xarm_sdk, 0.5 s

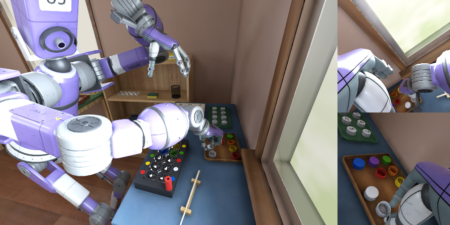R 625 84 67, -2 5 -100, 76 65 2, 4, tips 15 33 124, 15 61 125, 6 43 74, -10 40 66. L 483 46 380, 0 0 -100, -100 0 0, 96, tips 15 12 123, 21 -106 124, 4 -106 125, -13 -107 122. Base. Camera 620 -419 492, -26 85 -46, 96 25 -8
right.set_servo_cartesian([624.7, 83.8, 66.9, 178.8, -3.1, 130.7])
right.set_gripper_position(33)
right.move_thumb(14.7, 33.3, 124.4)
right.move_index(15.5, 60.6, 125.3)
right.move_middle(6.5, 43.4, 74.4)
right.move_ring(-9.8, 40.1, 65.8)
left.set_servo_cartesian([482.8, 46.3, 380.1, -179.9, -0.1, -90.0])
left.set_gripper_position(850)
left.move_thumb(15.1, 12.0, 123.1)
left.move_index(21.1, -105.7, 124.2)
left.move_middle(4.0, -106.2, 125.3)
left.move_ring(-12.5, -106.9, 121.5)
base.move(0.0, 0.0, 0.0)

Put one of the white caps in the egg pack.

right.set_servo_cartesian([639.3, 85.0, 52.7, 179.6, 0.1, 135.8])
right.set_gripper_position(34)
right.move_thumb(15.4, 32.8, 124.5)
right.move_index(14.8, 60.5, 125.3)
right.move_middle(6.4, 43.4, 74.4)
right.move_ring(-9.8, 40.2, 65.4)
